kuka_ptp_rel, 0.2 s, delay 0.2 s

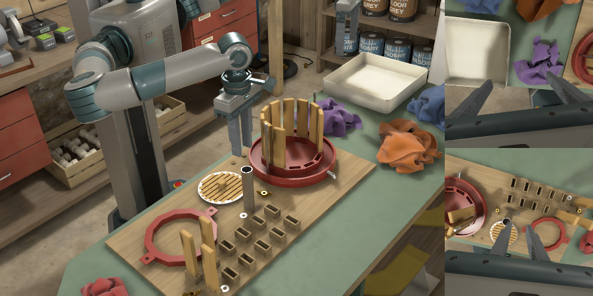R joints 107 50 -92 91 -79 100 50, 631 -346 262, 0 0 -100, -13 -99 0, 34. L joints 108 45 -97 83 102 -97 38, 666 340 257, 0 0 -100, 0 -100 0, 128. Torso joints 654. Base. Camera 1143 -1193 967, -46 68 -58, 86 51 -9

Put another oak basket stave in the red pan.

R: PTP_REL {A1 -0.99, A2 2.89, A3 -0.08, A4 -2.93, A5 -1.73, A6 0.01, A7 -4.40}
